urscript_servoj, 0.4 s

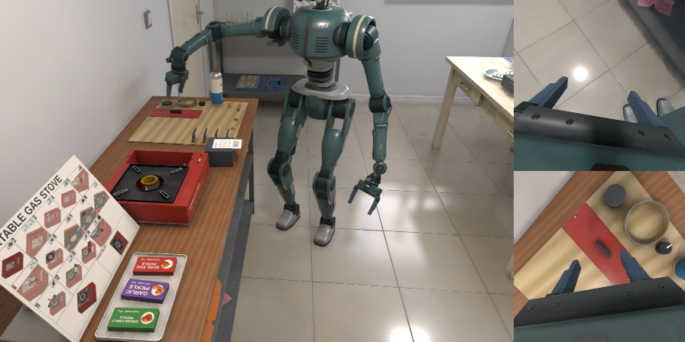R joints 57 76 -65 86 64 -87 -76, 427 -567 925, -1 -32 -95, -100 6 0, 72. L joints -11 18 -1 35 -64 25 -122, 224 370 467, 51 -17 -84, -35 -94 -2, 110. Torso joints 431. Base. Camera 1755 767 1618, -71 -46 -53, -54 84 -1
servoj([1.0011, 1.3236, -1.1356, 1.4976, 1.1240, -1.5110, -1.3301]) # right
rq_move(88) # right
servoj([-0.1948, 0.3208, -0.0185, 0.6112, -1.1217, 0.4308, -2.1250]) # left
rq_move(0) # left
set_torso([0.431])
set_base([0.000, 0.000, 0.0000])

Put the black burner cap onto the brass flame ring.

servoj([0.8659, 1.4895, -1.1619, 1.4253, 1.2793, -1.2770, -1.4971]) # right
servoj([-0.1945, 0.3208, -0.0191, 0.6112, -1.1222, 0.4302, -2.1240]) # left
